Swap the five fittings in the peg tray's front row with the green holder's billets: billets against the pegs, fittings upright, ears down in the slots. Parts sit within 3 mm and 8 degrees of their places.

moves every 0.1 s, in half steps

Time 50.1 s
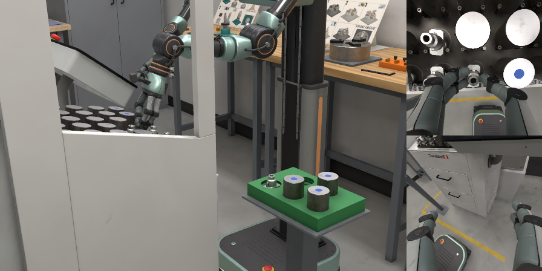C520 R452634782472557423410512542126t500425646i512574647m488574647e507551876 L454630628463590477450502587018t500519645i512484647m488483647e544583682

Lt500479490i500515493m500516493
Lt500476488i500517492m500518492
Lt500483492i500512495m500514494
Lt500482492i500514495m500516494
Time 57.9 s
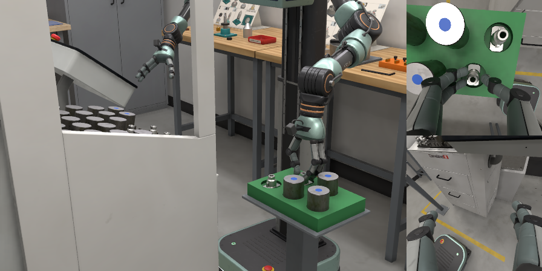C520 R452634782472557423410512542126t500425646i512574647m488574647e507551876 L563646572487598485439504579024t500521644i512481646m488479646e615571645

L501428496491480511500t500516501i500483500m500485500
L488432475490478514500t500514501i500487500
L475448449490476516500m500493500
L466474431490476516500
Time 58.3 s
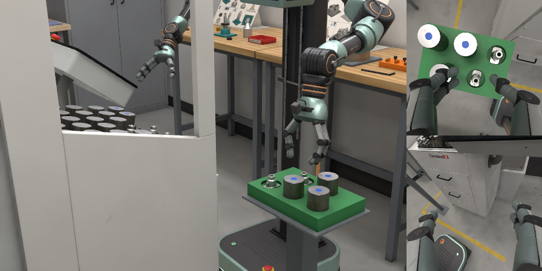C520 R453634782472557423410512542126t500425646i512574647m488574647e507551876 L561633566481595476427503568055t500537645i512465646m488465647e620565642

L464494427490478514500i500498500
L472504444491482511500
L482502462494486508500
L495498483495492504500
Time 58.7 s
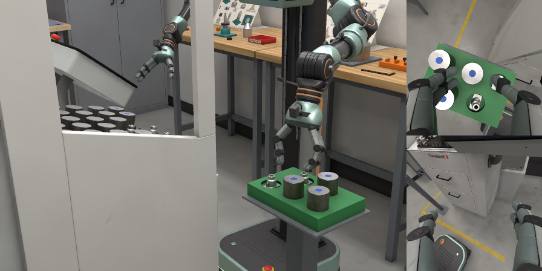C520 R452634782472557423410512542126t500425646i512574647m488574647e507551876 L554633554477592468418499557057t500538646i512463646m488463647e608568640

hold
hold
hold
hold
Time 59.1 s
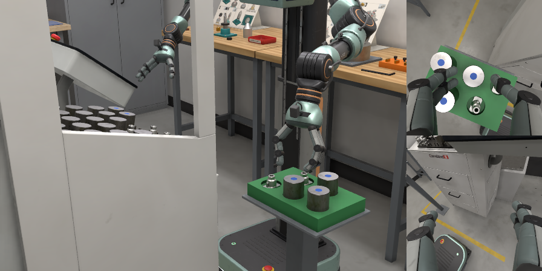C520 R452634782472557423410512542126t500425646i512574647m488574647e507551876 L554633553477591466417500556057t500538646i512463646m488463647e608569640

hold
L501500502
L503500501
hold
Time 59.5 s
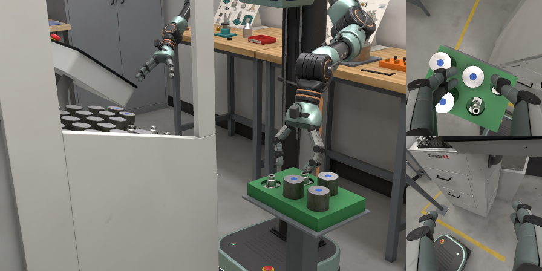C520 R452634782472557423410512542126t500425646i512574647m488574647e507551876 L554633553477591466417500556057t500538646i512463646m488463647e608569640

hold
hold
L501512502
L501528502
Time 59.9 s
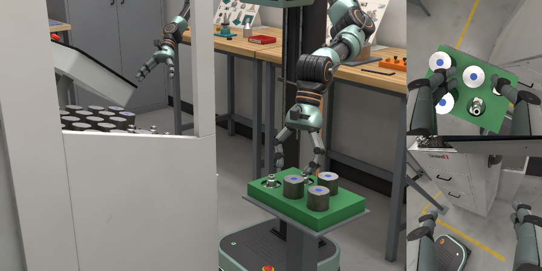C520 R452634782472557423410512542126t500425646i512574647m488574647e507551876 L554635553477591467417500556057t500538646i512463646m488463647e607569640

L501542502
L501544502t500496500i500504500m500504500
L501536502t500488500i500512500m500512500
L501520502t500492498i500506499m500506499
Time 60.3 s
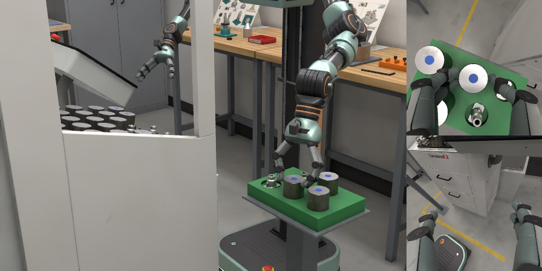C520 R452634782472557423410512542126t500425646i512574647m488574647e507551876 L554643553477591466417500556046t500532646i512469647m488469647e602572642

Lt500498500i500502500m500501500
Lt500490498i500507499m500508499
L503500501t500478494i500518496m500519496
Lt500468487i500526492m500527492
hold
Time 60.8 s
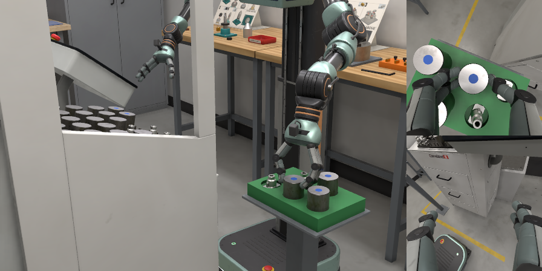C520 R452634782472557423410512542126t500425646i512574647m488574647e507551876 L554644553477591466417500556042t500529645i512470646m488470646e602572642

Lt500468487i500526492m500527492
Lt500469488
L503496501
L503486501
L503474501
L500448500
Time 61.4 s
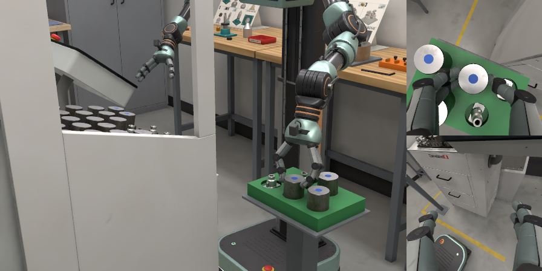C520 R452634781472557423410512542126t500425646i512574647m488574647e507551876 L554643553478592467417500556042t500529645i512470646m488470647e603572642

L500428500
L501426504
L502446506t500470489i500525493m500525492
L499466504
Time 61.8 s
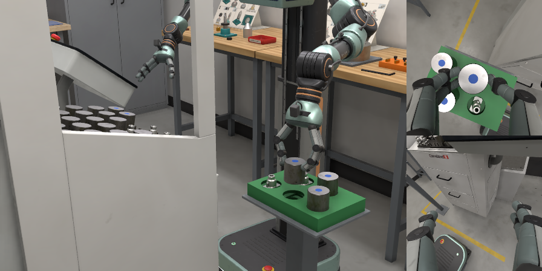C520 R452634782472557423410512542126t500425646i512574647m488574647e507551876 L554631553477591466417500556042t500529645i512470646m488470647e609568640

hold
hold
hold
hold
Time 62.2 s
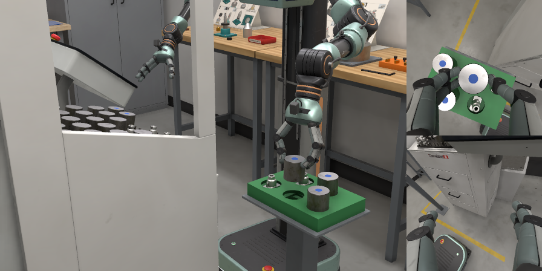C520 R452634781472557423410512542126t500425646i512574647m488574647e507551876 L554631553477591467417500556042t500529645i512470647m488470647e609568640

Lt500471489i500524492m500524492
L504488505
L502488506i500523493
L502488506
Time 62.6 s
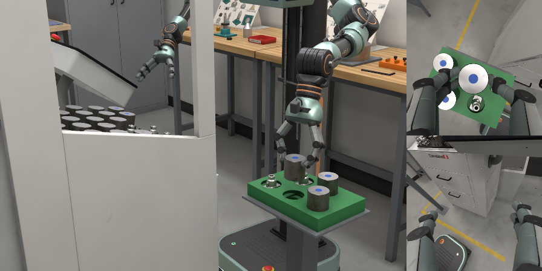C520 R452634781472557423410512542126t500425646i512574647m488574647e507551876 L554630553477591467417500556042t500529645i512470647m488470647e609567640

hold
hold
hold
L488486516498508501500
L474480529496516501500
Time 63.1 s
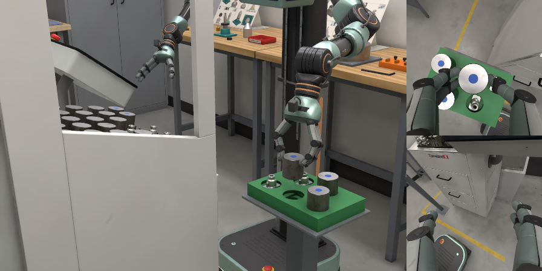C520 R452634781472557423410512542126t500425646i512574647m488574647e507551876 L552629555476591467420500559042t500529645i512470647m488470647e610567640

L454474546495520504500
L441468559495520504500
L427464569495522504500
L421460575494522502500
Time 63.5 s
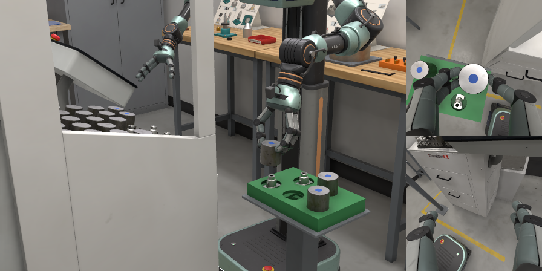C520 R452634781472557423410512542126t500425646i512574647m488574647e507551876 L539624566469589468430501571042t500529645i512470647m488470647e613569642

L418462578496520501500
L420462573497520503500
L420464572497520503500
L419466574495522504500
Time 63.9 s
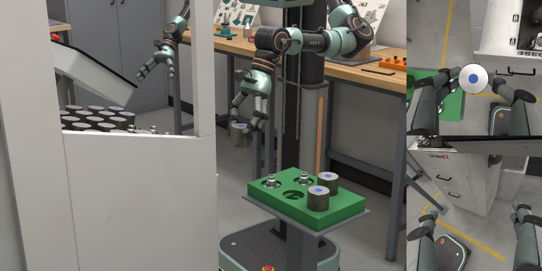C520 R452634782472557423410512542126t500425646i512574647m488574647e507551876 L522618582463588470440502580042t500529645i512470647m488470647e608575646

L417468575495520504500
L416472573495520504500
L412472572495520504500
L413476570496520501500
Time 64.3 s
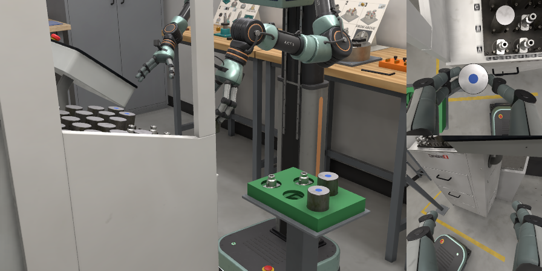C520 R452634782472557423410512542126t500425646i512574647m488574647e507551876 L503614596457586473453505588042t500529645i512470647m488470647e595584652

L413478570496520501500
L412482568495522504500
L410484568495522504500
L410484568495520504500
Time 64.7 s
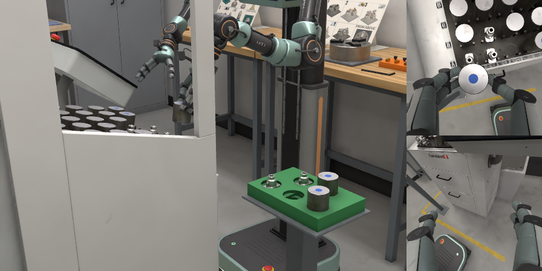C520 R452634782472557423410512542126t500425646i512574647m488574647e507551876 L484611610452585477467507594042t500529645i512470647m488470647e577590663

L414486565495520504500
L412486566495520504500
L409490564497520503500
L412500559497520503500
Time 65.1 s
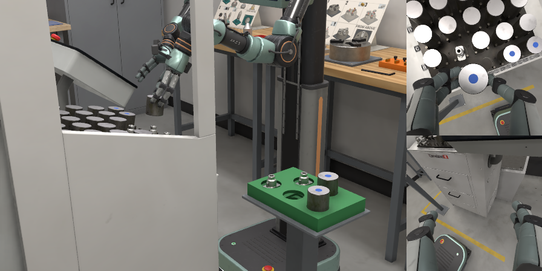C520 R452634782472557423410512542126t500425646i512574647m488574647e507551876 L465611624448583482480509598042t500529645i512470647m488470647e560590674

L427522542497518503500
L445540524497516503500
L470546505
L486540496499502503500
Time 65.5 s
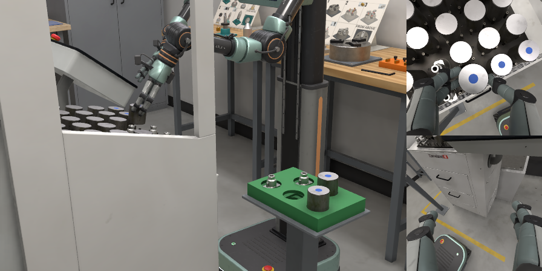C520 R452635782472557423410512542126t500425646i512574647m488574647e507551876 L453620628446583485489511599042t500529645i512470647m488470647e551587679

L497536490499500503500
L500530494
L508522499
L514516504i500524492
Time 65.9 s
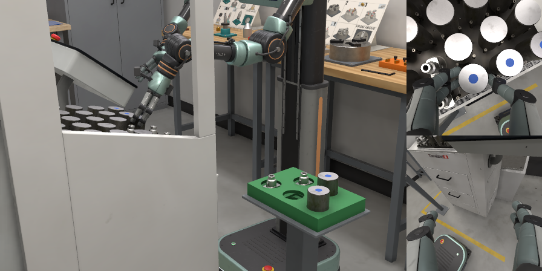C520 R452634782472557423410512542126t500425646i512574647m488574647e507551876 L453627627445582485489511599042t500529645i512470647m488470647e552587679

L513508508
L509504510
hold
hold
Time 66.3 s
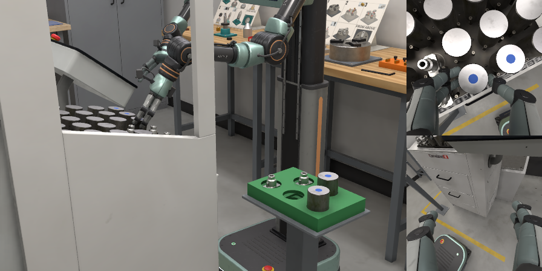C520 R452634782472557423410512542126t500425646i512574647m488574647e507551876 L453628628445582484489512599042t500529645i512470647m488470647e553588680

hold
L504498507t500485496i500513497m500513497
L504496505t500501500i500501500m500501500
L504494505t500502500i500499500m500499500
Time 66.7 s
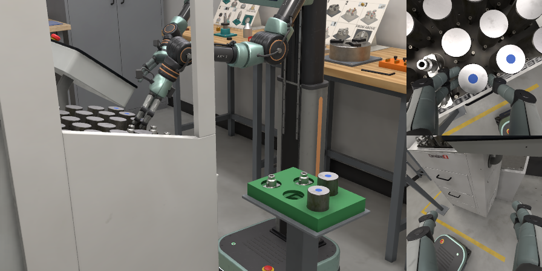C520 R452634782472557423410512542126t500425646i512574647m488574647e507551876 L453628628445582484489511599045t500531645i512468647m488468647e553588680

Lt500503500i500498500m500498500
Lt500503500i500497500m500497500
L505500503t500504500i500497500m500497500
L505490503t500504500i500498499
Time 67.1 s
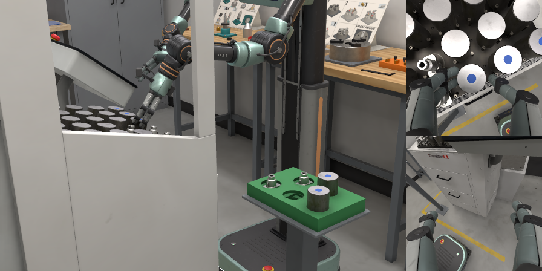C520 R452634782472557423410512542126t500425646i512574647m488574647e507551876 L453627629445582485489511599053t500534645i512465647m488464647e553588680

L507476502501498497500t500496500i500500499m500500499
L513460500505486496500
L519450494508474493500
L531456480510468491500t500495500
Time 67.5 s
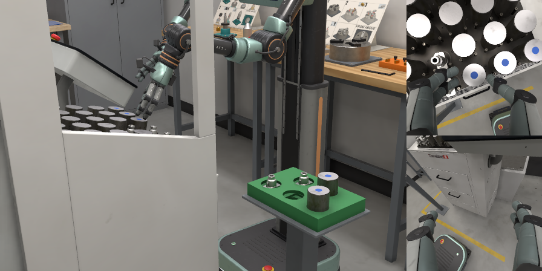C520 R452634782472557423410512542126t500425646i512574647m488574647e507551876 L456619628450585482477508597049t500530645i512465646m488464646e552587680

L541470464510468491500t500495500
L544490455510468493500t500498499i500502500m500502500
L542500453510468493500t500489497i500511499m500511499
L535504464508474493500t500499500i500507500m500507500
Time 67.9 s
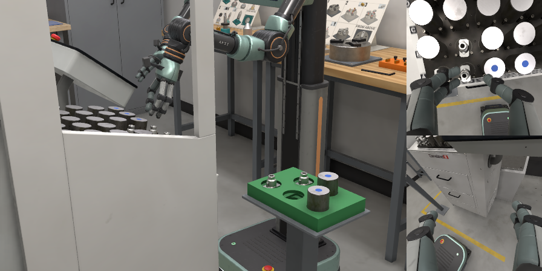C520 R452634782472557423410512542126t500425646i512574647m488574647e507551876 L465618619460589477456503590035t500522644i512470646m488470646e552586675

L524502476505482494500t500497500i500503500m500503500
L513500488501490497500t500488496i500510498m500510498
Lt500503501i500504501m500504501
Lt500505502i500499501m500500501
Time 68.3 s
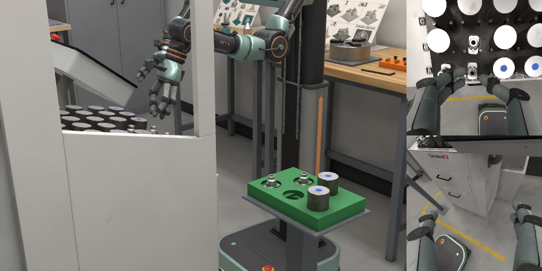C520 R452634782472557423410512542126t500425646i512574647m488574647e507551876 L467618616463590476450503587026t500520644i512477646m488476646e553585673

Lt500509503i500498501m500499501
hold
Li500501500
L502500499
L503502497
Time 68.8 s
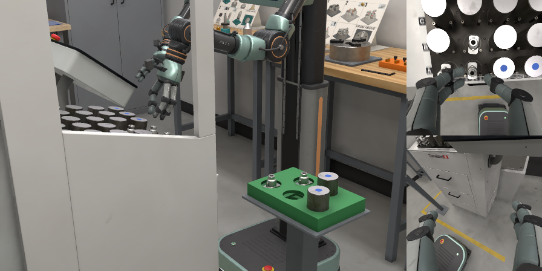C520 R452634782472557423410512542126t500425646i512574647m488574647e507551876 L467618616463590476450503587033t500526646i512475646m488475646e553585673

hold
hold
L502500499
L499514496
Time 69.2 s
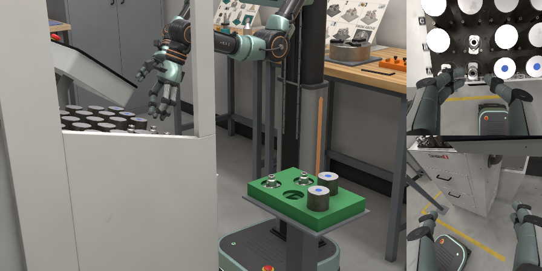C520 R452634782472557423410512542126t500425646i512574647m488574647e507551876 L467619616463590476450503587033t500526646i512475646m488475646e553585673

L496530493
L493542492502500499500
L493548492t500496500i500504500m500504500
L496538495t500488500i500511500m500511500
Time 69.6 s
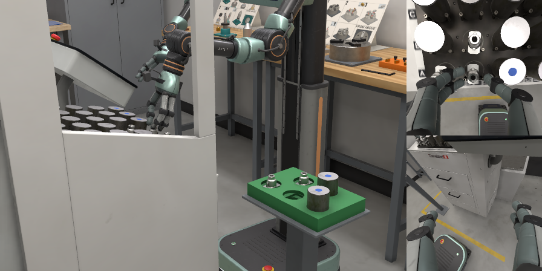C520 R452634782472557423410512542126t500425646i512574647m488574647e507551876 L465627614464590477450502587032t500525646i512476646m488476646e552584672

L499522498t500488500i500511500m500511500
L502508499t500496499i500502500m500502500
Lt500488494i500508496m500509496
Lt500478488i500516492m500517492
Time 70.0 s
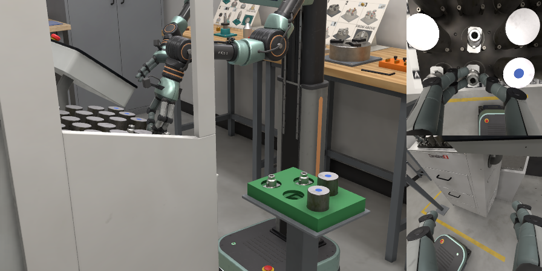C520 R452634782472557423410512542126t500425646i512574647m488574647e507551876 L464630614463590477450502587017t500517645i512483646m488482646e552584672

Lt500473485i500521490m500522490
Lt500476487i500519492m500520491
Lt500482491i500513495m500515494
Lt500482492
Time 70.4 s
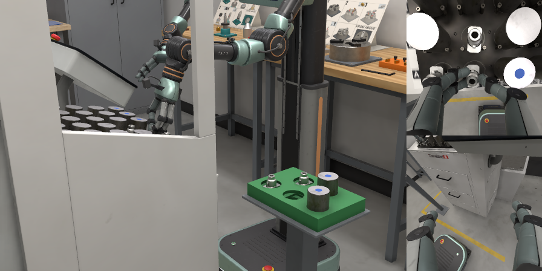C520 R452634782472557423410512542126t500425646i512574647m488574647e507551876 L464631614463590477450502587014t500515644i512484645m488483646e552584672

L502494499m500516494
L505480503
L510460505
L518438509
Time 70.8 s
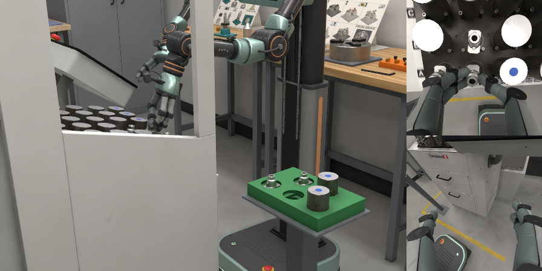C520 R452634782472557423410512542126t500425646i512574647m488574647e507551876 L465625615463590477450502587015t500515644i512485645m488483646e552585672

L529424518t500481490i500515494m500517493
L551434536t500478489i500517493m500519492
L573458550t500475487i500519492m500522491
L581482556500500500500t500474486i500520491m500523490
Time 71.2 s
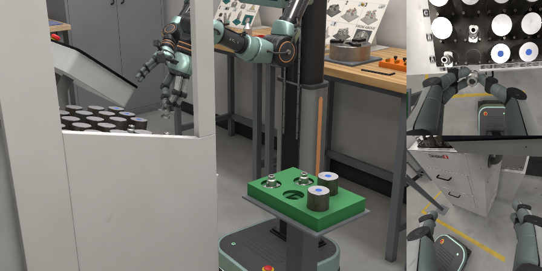C520 R452634782472557423410512542126t500425646i512574647m488574647e507551876 L476614623463590477450502587014t500515644i512485645m488483646e559590676

L578494553
L564500543
L544500528
L523500514
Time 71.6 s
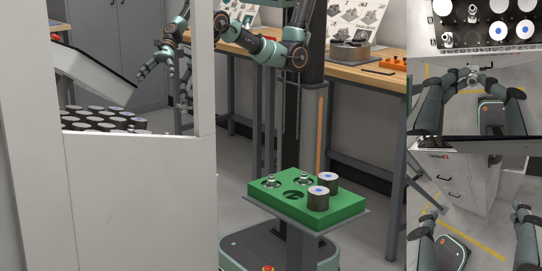C520 R452634782472557423410512542126t500425646i512574647m488574647e507551876 L488614631463590476450502587014t500515644i512485645m488483646e570596682

hold
L503498501
hold
B500501500
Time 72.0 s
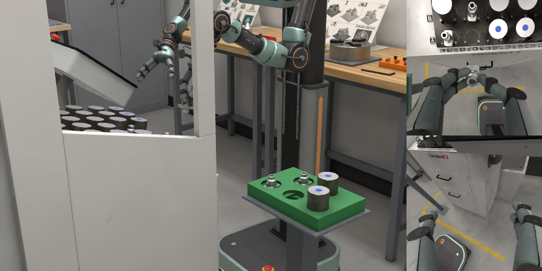C520 R452634782472557423410512542126t500425646i512574647m488574647e507551876 L488614631463590477450502587014t500515644i512485645m488483646e571596682

B502509501
B506524504
B510539506
B511548507
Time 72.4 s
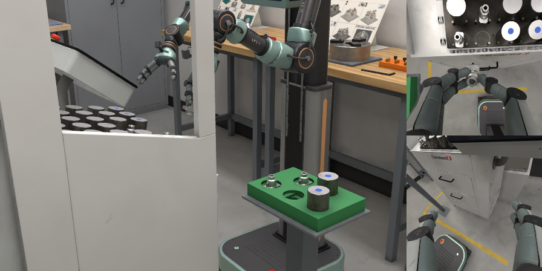C520 R455634771473557422410512541126t500425646i512574647m488574647e509551867 L493613621464590476449503586014t500515644i512485645m488483646e574596673

B512551507
B510545507
B507530505
B503512502
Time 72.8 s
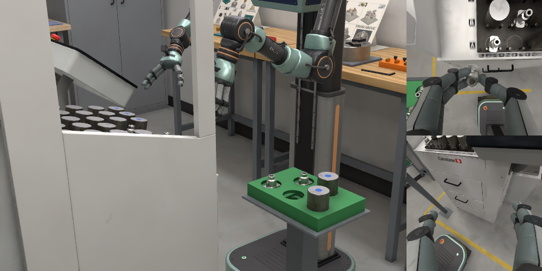C520 R462634749474558423409511540126t500425646i512574647m488574647e513551848 L503615599463590477448501585014t500515644i512485645m488483646e582596656

hold
hold
hold
hold
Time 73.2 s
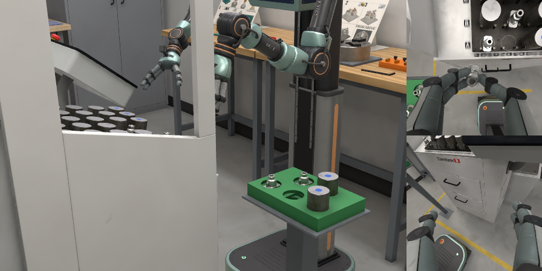C520 R460635754474557422409512539126t500425646i512574647m488574647e513551848 L501613604464590475448503585014t500515644i512485645m488483646e582596656

hold
hold
hold
hold
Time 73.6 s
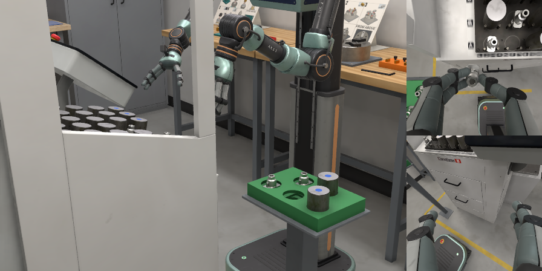C520 R461634752474557422409512539126t500425646i512574647m488574647e513551848 L502614602464590476448502585014t500515644i512485645m488483646e582596656

hold
hold
L517500486
L533504471
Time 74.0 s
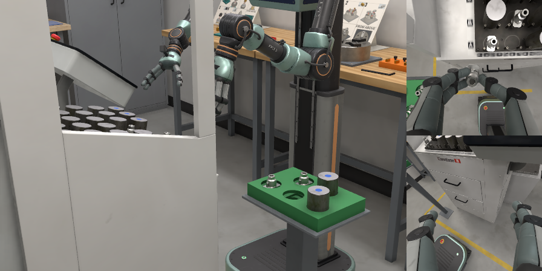C520 R461634752474557422409512539126t500425646i512574647m488574647e513551848 L503614601464590476448502585014t500515644i512485645m488483646e583596655

L553508454
L565512442
L578516434
L579518431
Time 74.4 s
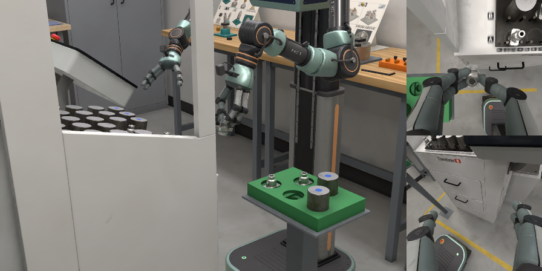C520 R461634752474557422409512539126t500425646i512574647m488574647e513551848 L516618589464590476448502585014t500515644i512485645m488483646e599594642

L580522428
L581524426
L580522428501500497500
L580522428505500494500
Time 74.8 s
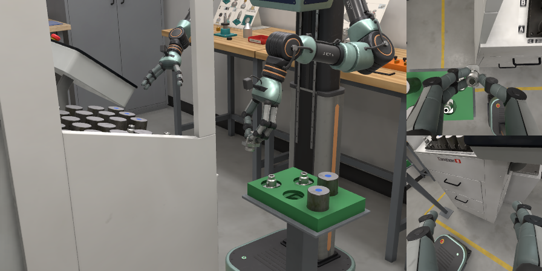C520 R461634752474557422409512539126t500425646i512574647m488574647e513551848 L532623573465591477448502585014t500515644i512485645m488483646e618584629

L578524429505498490500
L576530430507498487500t500475487m500524489
L571540433508498485500
L565550440508496485500
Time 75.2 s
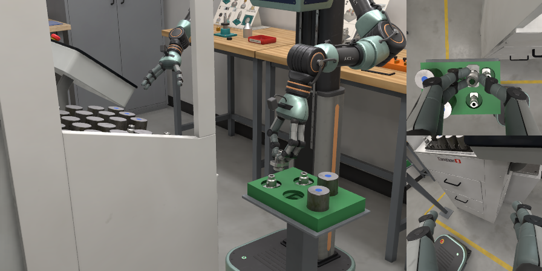C520 R461634752474557422409512539126t500425646i512574647m488574647e513551848 L548631558474595482447502585014t500515644i512485645m488483646e623576622

L547558456508496485500
L529558474507498487500
L514546491505500490500
L506534498504500492500
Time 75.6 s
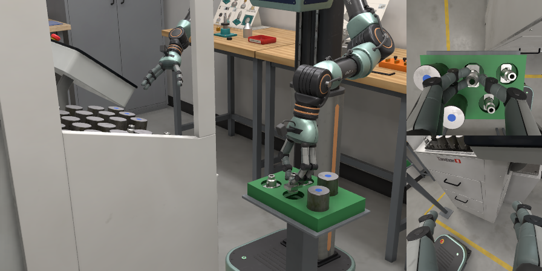C520 R461634752474557422409512539126t500425646i512574647m488574647e513551848 L553643553482597486446502584014t500515644i512485645m488483646e615578622

L503516501501498496500
hold
hold
hold
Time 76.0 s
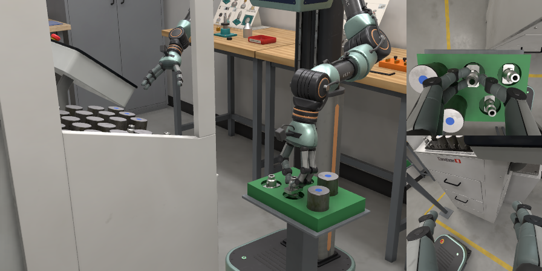C520 R461634752474557422409512539126t500425646i512574647m488574647e513551848 L554644553483598486445503584014t500515644i512485645m488483646e613579622

hold
hold
L501500502503500497500
L500504500506500494500
L501506502506500494500
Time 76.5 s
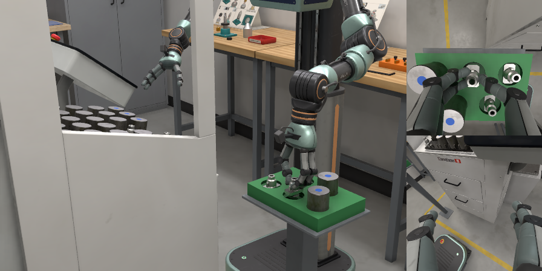C520 R461634752474557422409512539126t500425646i512574647m488574647e513551848 L553645553486598489445502584014t500515644i512485645m488483646e611579622

L501508502
L503508501
L503508501
L503508503
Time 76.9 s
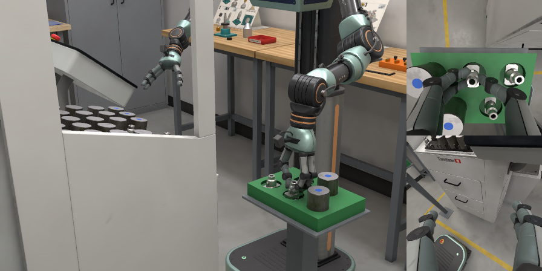C520 R461634752474557422409512539126t500425646i512574647m488574647e513551848 L554647553487599490445502584014t500515644i512485645m488483646e608579622

L501510502
L501514504
L502498499500500500500
L504496501
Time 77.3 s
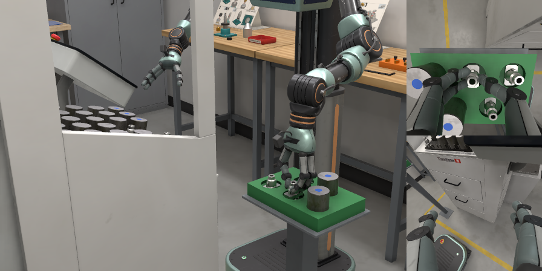C520 R461634752474557422409512539126t500425646i512574647m488574647e513551848 L553647552487599489446502584014t500515644i512485645m488483645e608579622

hold
hold
hold
hold
